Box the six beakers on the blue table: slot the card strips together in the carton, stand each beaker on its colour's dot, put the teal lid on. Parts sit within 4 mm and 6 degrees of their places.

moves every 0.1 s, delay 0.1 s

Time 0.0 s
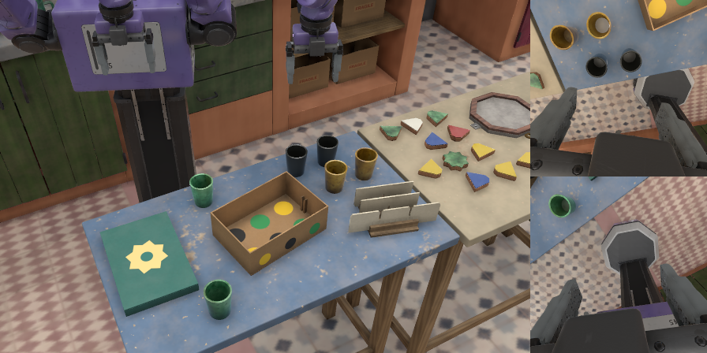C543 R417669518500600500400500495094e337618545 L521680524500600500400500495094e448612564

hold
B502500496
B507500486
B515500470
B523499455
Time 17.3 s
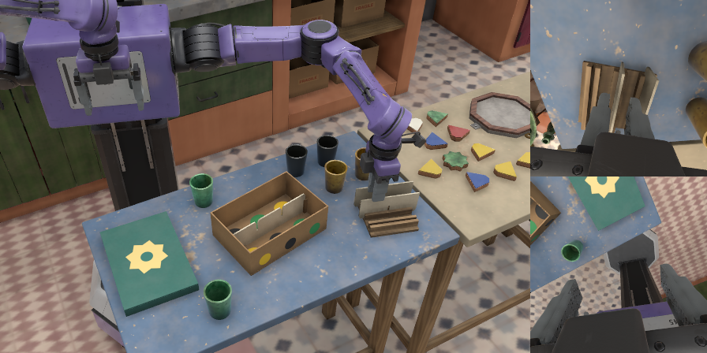C543 R415669482500600500401500487094e334618502 L558733479500600500484500599022e527675558

L500515500
hold
L500504500
hold
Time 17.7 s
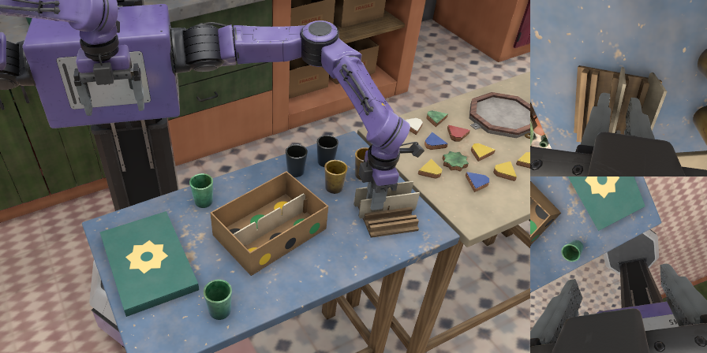C543 R416669482500600500401500487094e334618502 L558739479500600500484500599022e527675557

hold
L500500500500500500478
hold
L499500500
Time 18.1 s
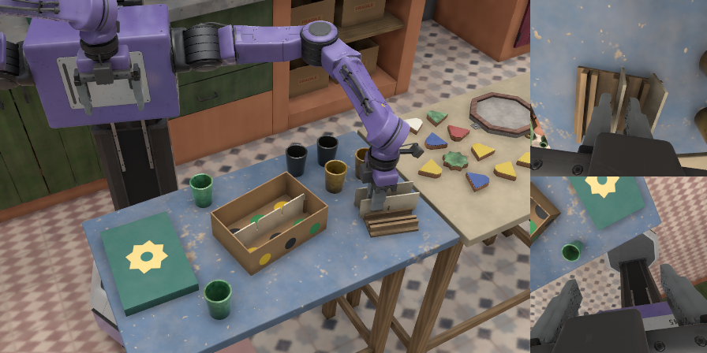C543 R416669482500600500401500487094e334618502 L558740479500600500484500599004e527675557

hold
L499498500
L500490500
L500479500
L497463500500505500500
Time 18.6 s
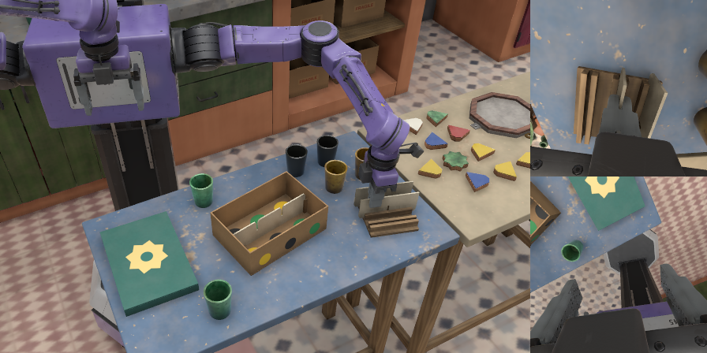C543 R416669482500600500401500487094e334618502 L558739479500600500484500599002e527675557

L492452499500510500500
L480450498501517499500
L467457496501521499500
L453471495501524499500
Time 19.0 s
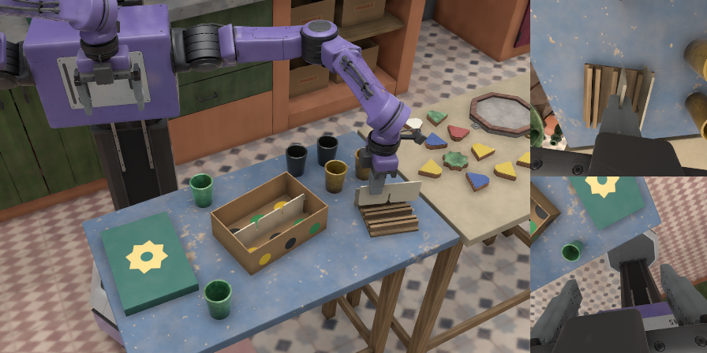C543 R416669482500600500401500487094e334618502 L556727479500600499492501600002e527675559

L443484493500526500500
L437494493500526501500
L435498493500526501500
L434500493501526501500
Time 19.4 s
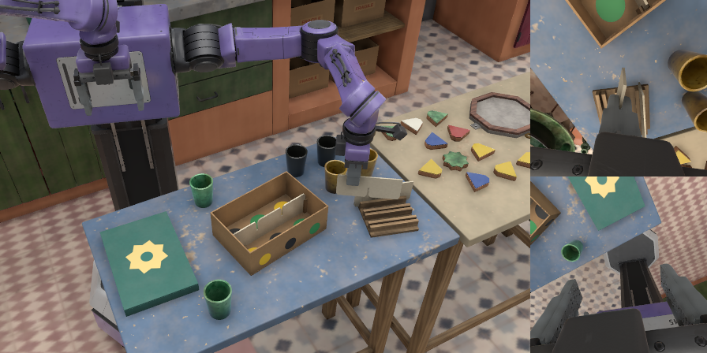C543 R415669482500600500401500487094e334618502 L540719477501600500518500598002e527675560

L434500493501527501500
L434501493501527501500
L434501493500527501500
L434501493500526501500e498485483
